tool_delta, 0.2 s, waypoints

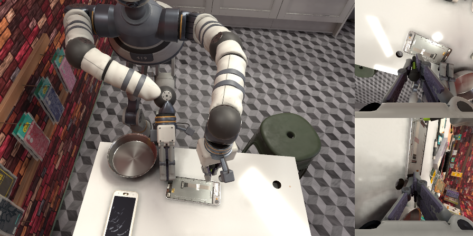R -15 722 314, 5 56 -83, 4 -83 -55, 0. L 102 657 298, 0 100 0, -97 0 -25, 10. Camera 745, 2 81 59, 100 -2 0

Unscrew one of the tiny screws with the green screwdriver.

R500497502501500500500 L501500503500500523490
